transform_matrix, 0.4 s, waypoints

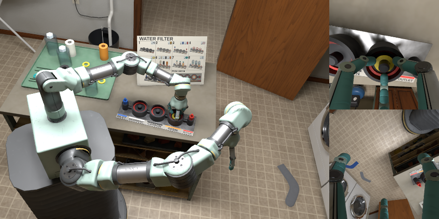R 599 -285 320, 0 0 -100, 0 100 0, 142, tips 0 -82 147, 71 41 147, -71 41 147. L 619 119 56, 0 0 -100, 100 7 0, 40, tips 0 28 146, 24 -14 147, -24 -14 146. Base. Camera 60 -722 1321, 31 55 -78, 92 -39 9
right matrix: -1.000 0.002 0.002 0.599 0.002 1.000 0.001 -0.285 -0.002 0.001 -1.000 0.320; gripper: 0.142; thumb: 0.000 -0.082 0.147; index: 0.071 0.041 0.147; middle: -0.071 0.041 0.147
left matrix: -0.070 0.998 -0.001 0.619 0.998 0.070 -0.001 0.119 -0.001 -0.001 -1.000 0.056; gripper: 0.040; thumb: 0.000 0.028 0.146; index: 0.024 -0.014 0.147; middle: -0.024 -0.014 0.146
base: 0.000 0.000 0.000

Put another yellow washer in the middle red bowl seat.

right matrix: -1.000 0.002 0.002 0.599 0.002 1.000 0.002 -0.285 -0.002 0.002 -1.000 0.320
left matrix: -0.071 0.998 0.000 0.620 0.998 0.071 -0.003 0.119 -0.003 -0.001 -1.000 0.077; thumb: 0.000 0.029 0.146; index: 0.025 -0.014 0.146
